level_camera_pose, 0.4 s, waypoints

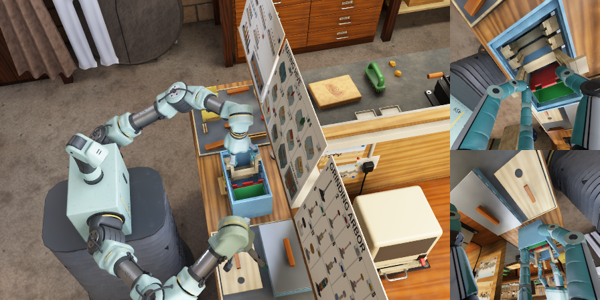R -31 1298 618, 8 93 36, -63 -23 74, 101, tips 0 -109 130, 29 16 146, -29 17 147. L -50 1336 952, -12 99 -4, 97 13 20, 36, tips 0 64 146, 7 -1 145, -7 -1 146. Base. Camera 1527, -5 80 60, 100 7 0
R492824404508593536437477574101t500500500i500500500m500500500 L487834488488599496597513520036t500500500i500500500m500500500 B500500500

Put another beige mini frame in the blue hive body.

R492824404508593536437477574102 L487845488488599496597513520067t500523493i502484504m498485504
